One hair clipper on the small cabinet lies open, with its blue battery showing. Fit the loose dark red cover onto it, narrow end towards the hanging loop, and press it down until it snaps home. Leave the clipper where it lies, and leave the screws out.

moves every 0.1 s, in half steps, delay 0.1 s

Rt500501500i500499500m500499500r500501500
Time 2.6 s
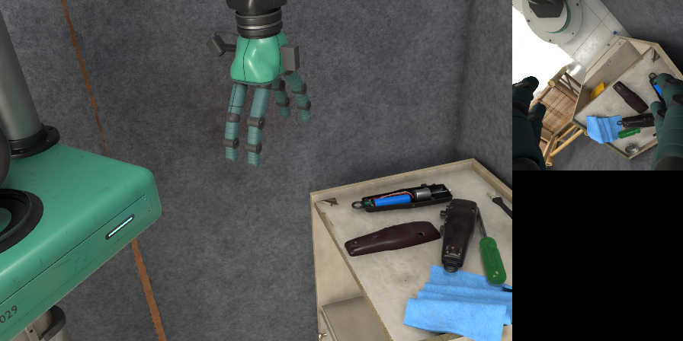C532 R495588420500600500553500585126t518426647i518574647m482574647r482426647e454468392

R504504501500498500500t500512500i500488500m500488500r500512500
R513510500500494500500
R529520503500488500500t500511499i500489499m500489499r500511499
R547532505500480500500t500507499i500490499m500490499r500510499
R565546506500470500500t500506500i500489500m500489500r500511500
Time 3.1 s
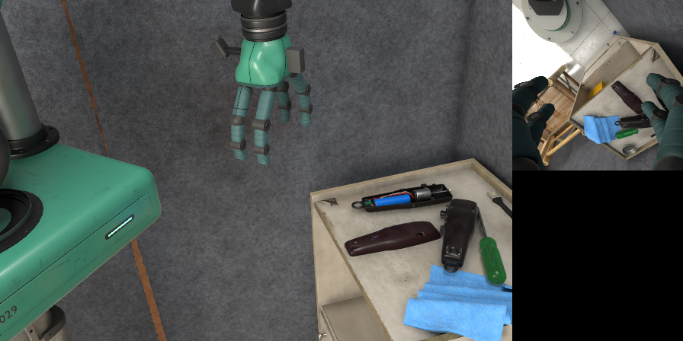C532 R498590421500600500549500587105t518439647i518561647m482561647r482439647e458471394

R580560506500464500500t500505500i500490500m500490500r500510500
R587566506500460500500t500506500i500495500m500495500r500505500
R591570509500458500500t500507500i500497500m500497500r500503500
R588572509501458498500t500501501i500492500m500492500r500508500
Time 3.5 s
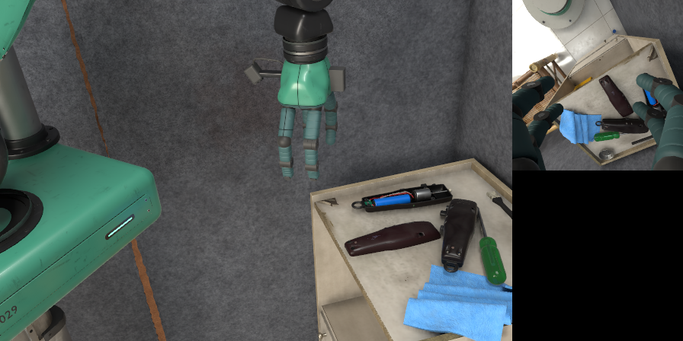C532 R511600422499600500530500595089t518445646i518551647m482551647r482449647e469479397

R585576507501460498500t500512501i500475498m500475498r500525498
R580578506501460498500t500501500i500496500m500496500r500504500
R575580506500460497500t500502499i500506500m500506500r500494500
R562576506500464497500
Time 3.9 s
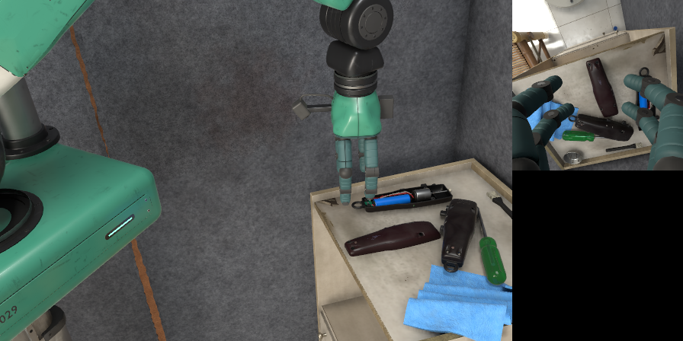C532 R528614423499600500503500600065t518454647i518535646m482535646r482465646e484495400

R545568505500470497500
R527552501500478500500
R514540501500484500500
R506524499
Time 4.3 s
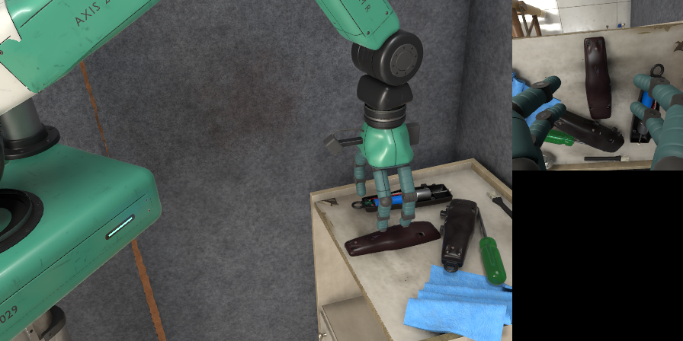C532 R537627424500600500482500598080t518452646i518548647m482548647r482452647e492508402

R502512501501496498500
hold
hold
R501500498t500502500i500499500m500499500r500501500
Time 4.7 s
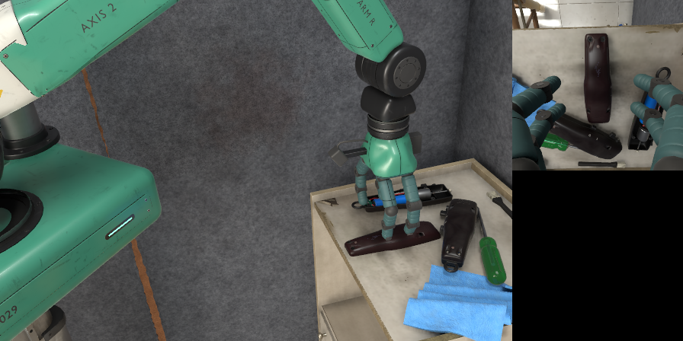C532 R538631424500600500478500597081t518452646i518548646m482548646r482452646e493511403

R509508502t500513500i500488500m500488500r500512500
R517518504
R521538506t500503500i500495500m500495500r500505500
R519552505t500513498i500480497m500480497r500520497
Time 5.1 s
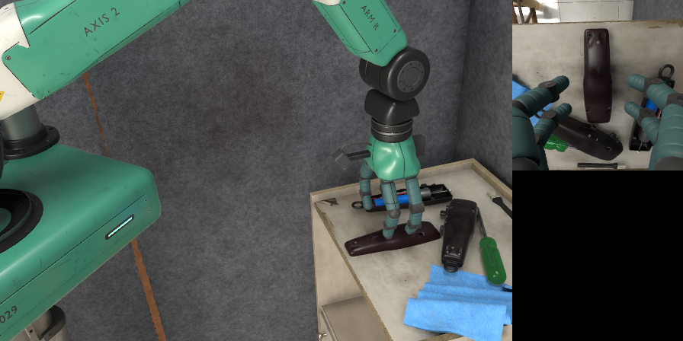C532 R541634425500600500478500597060t518463646i518539647m482539647r482461647e495515403

R512554502t500505499i500493499m500493499r500507499
R504544501t500517497i500477495m500477495r500523495
R500526500t500495501i500507501m500507501r500493501
R500512500
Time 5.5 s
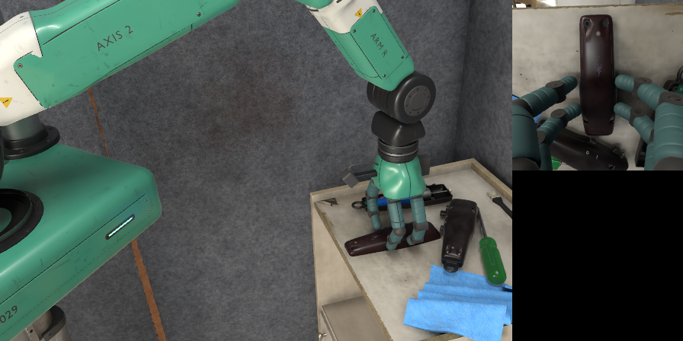C532 R542642425500600500478500597035t518473645i518524644m482525644r482475644e498521404

Rt500491502i500514503m500513503r500488503
Ri500506501m500507501
Rm500502500r500498500
Rm500499500
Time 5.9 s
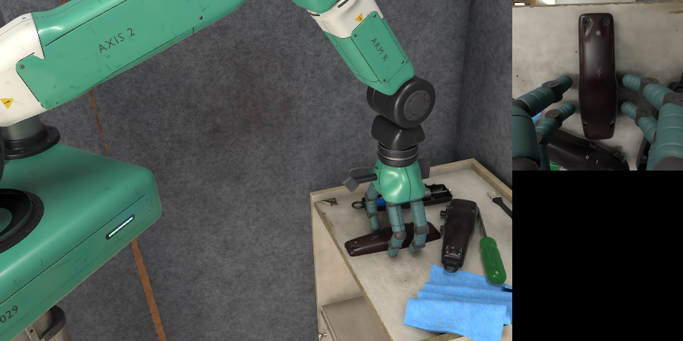C532 R542643425500600500478500597055t518465647i518536647m482537647r482463647e498522404

Rr500501500
Rt500512500i500488500m500488500r500512500
Rm500488500
Rt500512500i500488500m500488500r500512500
